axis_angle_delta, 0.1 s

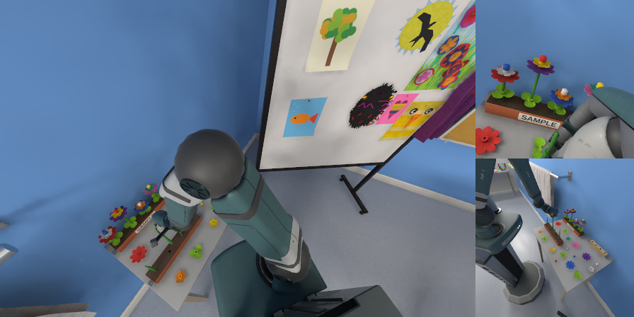R 321 383 225, -16 34 -93, 90 43 1, 0, tips 15 36 124, 16 54 126, 6 45 63. Base. Camera 14 148 911, 64 -21 -74, -32 -95 0

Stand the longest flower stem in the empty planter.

position: -2.1 0.4 -0.2; rotation: 0.07 0.23 0.97 2.1; gripper: 0.0; thumb: 0.1 1.3 -0.4; index: 0.2 -1.4 -0.5; middle: 0.0 0.0 0.0
base: 0.0 0.0 0.0
